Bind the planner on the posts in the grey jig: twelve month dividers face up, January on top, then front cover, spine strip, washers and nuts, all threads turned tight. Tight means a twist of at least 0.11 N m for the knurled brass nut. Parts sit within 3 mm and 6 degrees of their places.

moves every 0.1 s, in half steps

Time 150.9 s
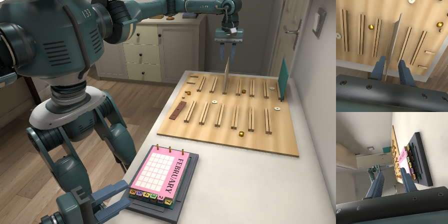C534 R473604328576514564494599485040e375549307 L561597487500600500405500530032e502544533

L507536496
L504524498
L500514500500502500468
hold
L500500500500500500500
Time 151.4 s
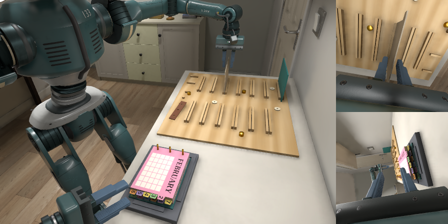C534 R473604328576514564494599485040e375549307 L562604486500600500405500531017e503543532

hold
hold
hold
hold
hold
R502496504498500496500 L500496500
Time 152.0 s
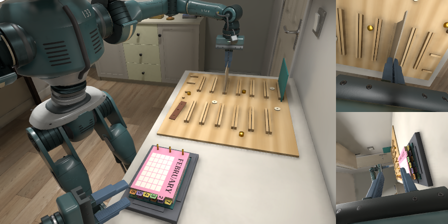C534 R473604328576514564494599485040e375549307 L562604486500600500405500531001e503543532

R505488513494498494500 L500488500
R508474528491496487500 L496478488
R512458544486496478500 L489468467499502503500
R515448553482494471500 L481462440497502506500
R518442559479494470500 L471462411496504509500
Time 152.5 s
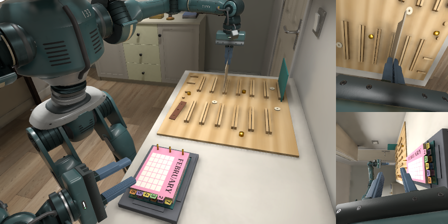C534 R476595338575508566512596474040e373548307 L559596477497600499405497531001e505542530

R520440562479492468500 L458464396496506514500
R520438562479492468500 L447464392494506519500e541458449
R518446563480492467500 L437462395494508523500e537456451
R518452563480492467500 L432456398494508526500e535462447
R519462565479492466500 L426456399495510528500e535468443
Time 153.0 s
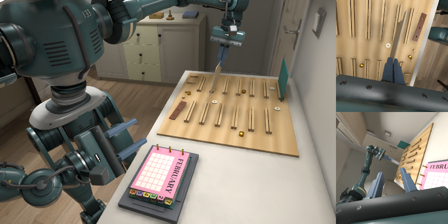C534 R481580354571499570541581459040e374549307 L544586450478597495409481538001e515532518

R519470565478494467500 L427454401493510529500e531468443
R518476563479494468500 L426454399492510527500e530468437
R518480563479492468500 L426454399492508527500e527468431
R519480560481492469500 L428454400492508527500
R518482559482494471500 L429454402493510529500
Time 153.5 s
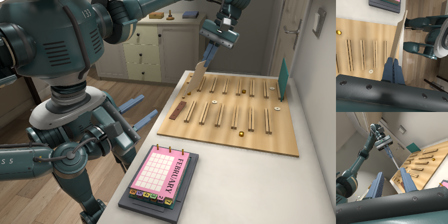C534 R486574371565493576565557450040e381554307 L525574424455589492420463547001e523524500

R518484554485496476500 L428458404494510526500
R520488546489496483500 L430464408493506522500
R521492534 L439476419494504514500
R519496526498500496500 L448490433498502508500
R515498519 L460498447
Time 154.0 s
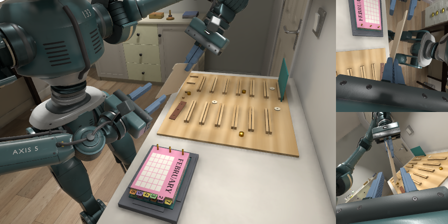C534 R491572381563491577572546447040e389558308 L509568402442581492428454552001e527520482

R512500514 L471502463499500503500
R506500508 L484502479
hold
R501498502
hold
hold
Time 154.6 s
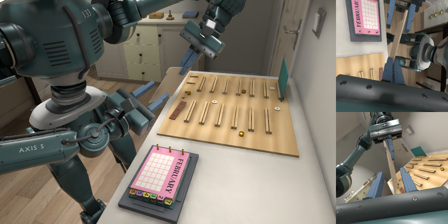C534 R492572383563491577571546447040e391559309 L506568398441581491429454552001e527520477

hold
R499500498500500500460
hold
hold
hold
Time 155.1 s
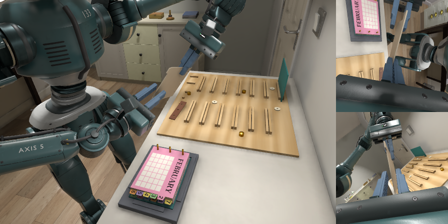C534 R492572382563491577571546447016e391559309 L507568398441581491429454552001e527520477

hold
hold
hold
hold
L498500501500500500531
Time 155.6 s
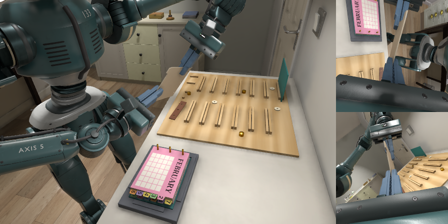C534 R492572382563491577572546447002e391559309 L507568398441581491429454552002e527520477

hold
hold
hold
hold
hold
L502498499
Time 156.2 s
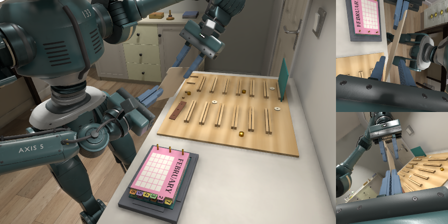C534 R492572382563491577571546447002e391559309 L506568398441581491429454552032e527520478

R498504501 L504496500
R493510499501500502500 L504492500
R487520489506500506500 L507488501499500498500
R482530471510502515500 L509484495500502496500
R480544441523506531500e465486494 L501492486502506490500
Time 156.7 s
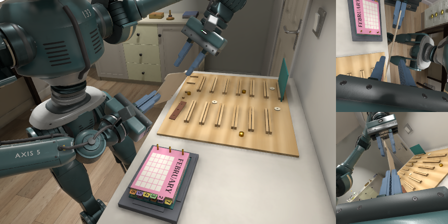C534 R490575380564492577569552449002e388560309 L508565398443581491428455553032e527519477

R478552417534508547500 L490504473500508484500
R477560394545510558500 L479514461499512478500
R475562386547512563500 L474522455499514473500e488472448
R475564391546512561500 L471528450499514469500
R478564403540510553500 L468534449498514467500
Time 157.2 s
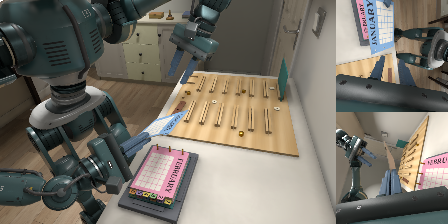C534 R484591354573499568527592471002e379554307 L503569388460592497426470560032e525513465

R484562424532508542500 L465552444498516467500
R489560442525506534500 L464570437499518464500
R493552461518504525500e518500500 L462586434500520462500
R494542472511502517500e516504500 L464588437498518462500
R498524483507502510500e507502501 L473570453498514471500
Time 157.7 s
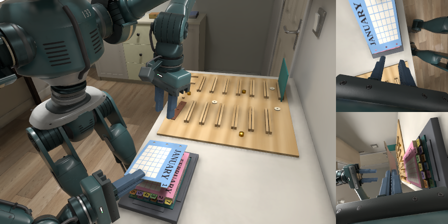C534 R481604340576507565500600490002e381554307 L495585374488599501431491572032e517511442

R499512494 L483546468497510481500
L492522484498504492500
R500500500
hold
hold
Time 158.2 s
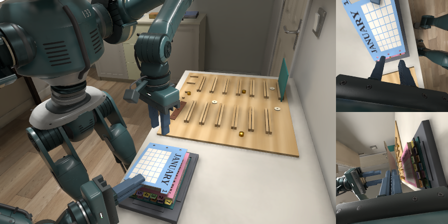C534 R480606338576507565497600492002e381554307 L492594368499600500434500576032e514512435

R502502508
R504506516
R505512522500502500500
R506514520
R505514513
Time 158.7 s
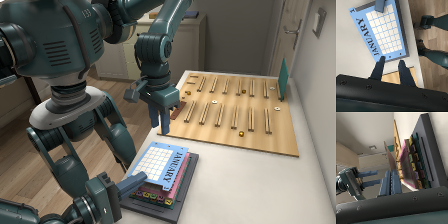C534 R482609342577507564497600492002e382556307 L492594368499600500434500575032e514512435

R504512507
R502510504
R501506502
R500504500498500501500
R500504500
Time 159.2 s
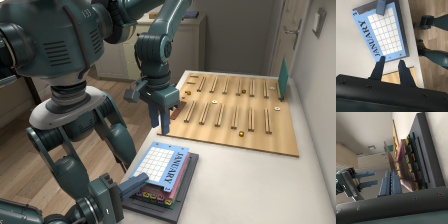C534 R482611343576508564497600492002e383558308 L492594368499600500434500575032e514512435

R500504500496500502500
R500504500495500503500
R500502500
hold
hold
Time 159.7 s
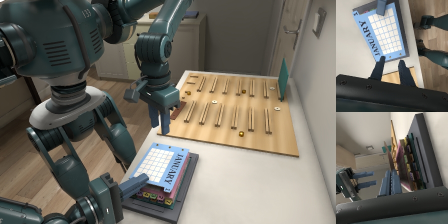C534 R482612343576511564495599489002e383557308 L492594368499600500434500575032e514512435

R500500500498500501500
R501498502496500500531
R501496502494500501500
R501496502495500503500
R499498503496500502500
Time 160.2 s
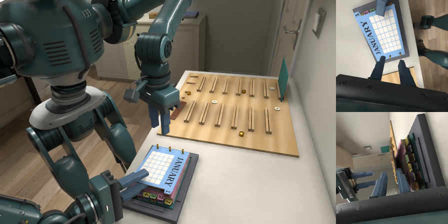C534 R482611343576514563494599485028e382555307 L492594368499600500434500575032e514512435

R500500500
hold
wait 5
R498500496
R493500490 L500498500
R485500476 L500494500
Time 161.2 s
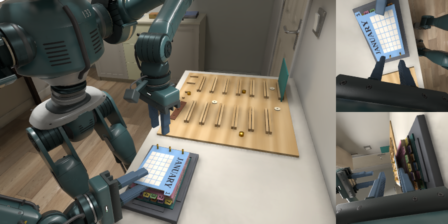C534 R481611343576514563494599485033e382555307 L492594368499600500434500575032e514512435

R478498464 L500488500
R475494457 L500482500
R473488453500500500507 L500478500
R476476459e478474498 L500476500
R479468461e478472498 L500476500
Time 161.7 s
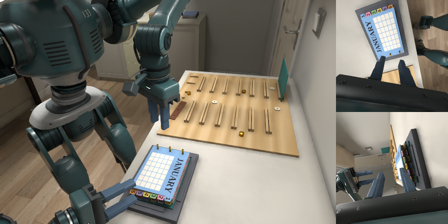C534 R475608332576514563494599485040e377552307 L492589368499600500434500575032e514510436

R486470474e486480499 L500482500
R489478483 L500488500
hold
R499498498
hold
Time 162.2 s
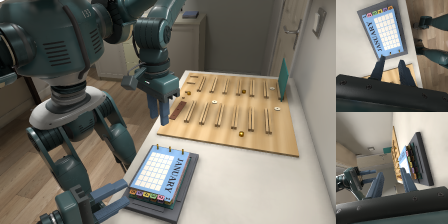C534 R473604328576514563494599485040e374549307 L492586368499600500434500575032e514509437

hold
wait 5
B499502498
B496507493
B493515487
B489524481
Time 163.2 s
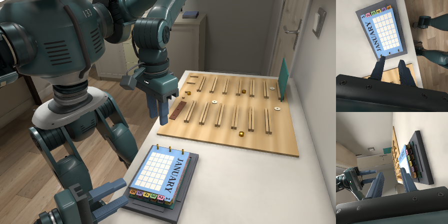C534 R472604329577514562494599486040e372549310 L491586369499600500436499577032e514509438

B486530476
B485532474
B485532473
R499500498 L499500498 B486530475
B488526479
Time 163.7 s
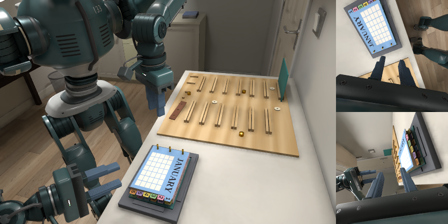C534 R466604341583514554492599486040e366549331 L489586379499600500443500582032e519509445

B491518485
B495509492
hold
hold
hold
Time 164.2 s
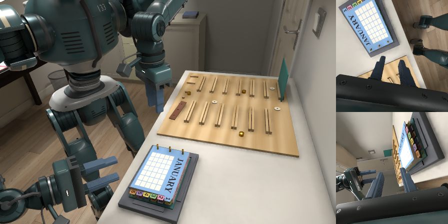C534 R465604345584514552492599486040e364549338 L489586382499600500445500584032e520509447

hold
hold
R508488511492496493500 L515500510500510500500
R521474527483490484500 L536500524500522500500
R540452549468480474500 L564500543500538500500
